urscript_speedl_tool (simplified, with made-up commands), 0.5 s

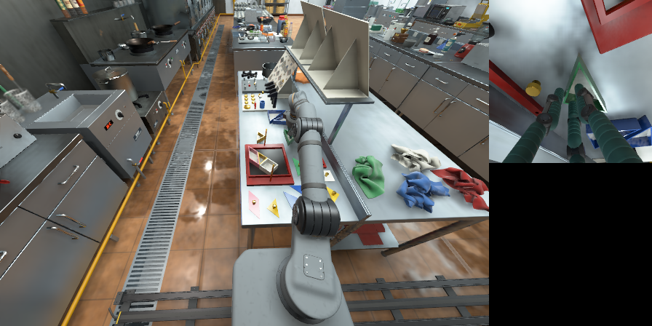R 306 644 798, 21 93 31, -92 29 -25, 23. Base. Camera 1512, 0 75 66, 100 0 0

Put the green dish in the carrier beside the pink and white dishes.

speedl(in_tool([-0.001, 0.001, 0.024, 0.00, -0.01, 0.00]), a=5)
rq_move(209)
set_base([0.000, 0.000, 0.000])
